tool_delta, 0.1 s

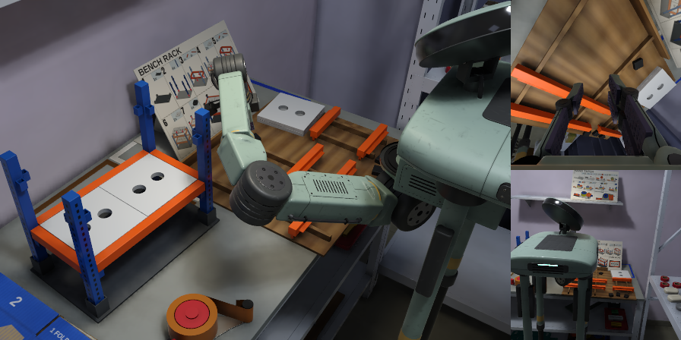R -6 855 1207, 15 93 32, -13 -30 94, 36. Base. Camera 1043, 1 63 78, 100 -2 0

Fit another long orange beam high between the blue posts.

R472495518494489478500 B500500500
